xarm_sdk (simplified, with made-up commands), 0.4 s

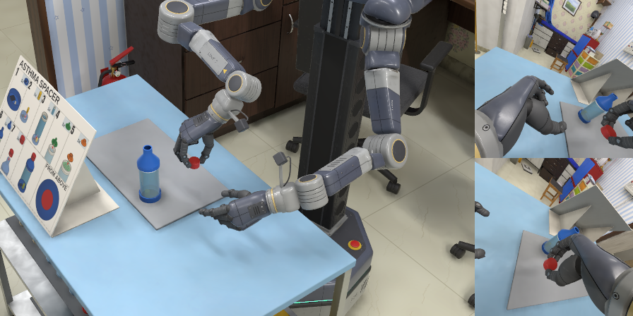R 563 -25 125, 1 -7 -100, 80 -60 5, 21, tips 15 28 124, 25 63 126, 6 63 125, -10 40 58, -21 40 53. L 642 108 111, 0 -91 -41, -100 0 0, 46, tips 15 -5 124, 14 -88 125, 6 -43 74, -10 -40 66, -22 -39 59. Base. Camera 1625 888 1251, -63 -46 -62, -61 79 4
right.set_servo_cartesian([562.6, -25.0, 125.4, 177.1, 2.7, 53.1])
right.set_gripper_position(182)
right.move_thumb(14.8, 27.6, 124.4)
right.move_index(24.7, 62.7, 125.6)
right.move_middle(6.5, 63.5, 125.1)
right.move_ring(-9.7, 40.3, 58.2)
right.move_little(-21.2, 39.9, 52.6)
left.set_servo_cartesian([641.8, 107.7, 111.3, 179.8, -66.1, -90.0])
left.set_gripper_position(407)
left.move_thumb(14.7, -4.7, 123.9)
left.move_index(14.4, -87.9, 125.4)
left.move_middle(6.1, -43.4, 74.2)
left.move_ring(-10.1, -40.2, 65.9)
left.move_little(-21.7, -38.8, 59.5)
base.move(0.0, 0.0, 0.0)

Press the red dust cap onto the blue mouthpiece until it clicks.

right.set_servo_cartesian([606.0, -73.3, 193.9, 174.3, 5.6, 61.1])
right.set_gripper_position(47)
right.move_thumb(17.8, 53.1, 115.4)
right.move_index(21.8, 48.3, 120.6)
right.move_middle(5.3, 51.5, 120.1)
right.move_ring(-10.5, 41.6, 56.7)
right.move_little(-20.9, 40.2, 51.9)
left.set_servo_cartesian([641.9, 107.4, 111.0, 179.7, -66.0, -89.9])
left.set_gripper_position(403)
left.move_thumb(14.6, -5.2, 123.9)
left.move_index(14.4, -88.1, 125.4)
left.move_middle(6.1, -43.5, 74.1)
left.move_ring(-10.1, -40.3, 65.7)
left.move_little(-21.2, -39.0, 58.9)
